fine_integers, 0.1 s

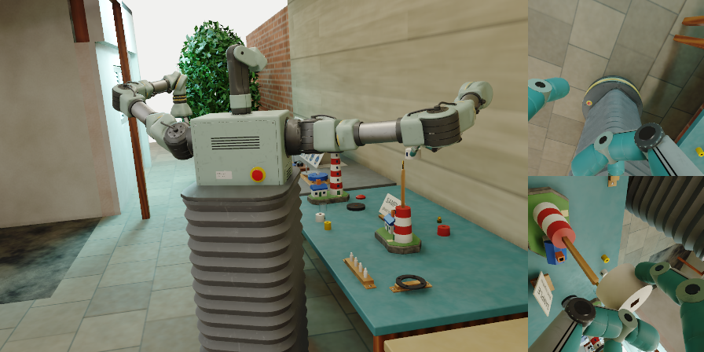R 178 -537 355, 12 66 -74, 13 73 67, 44, tips 0 27 108, 29 12 150, -29 12 150. L 474 400 387, -1 0 -100, 96 -28 -1, 77, tips 0 -26 104, 49 -28 147, -49 -28 146. Base. Camera -1272 -379 643, 94 23 -23, 22 -97 -7
17796,-53683,35502,2518,28607,10932,4386,0,2692,10751,2894,1201,15008,-2912,1209,14999,47401,39961,38685,-25121,-18790,82,7651,0,-2632,10427,4875,-2750,14665,-4895,-2818,14636,0,0,0

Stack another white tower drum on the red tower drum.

22060,-51494,35098,5601,27476,10494,2902,0,2717,10691,1513,946,14630,-1488,946,14601,47366,39984,38685,-25121,-18790,87,7673,0,-2622,10405,4857,-2750,14663,-4876,-2817,14634,20,8,2
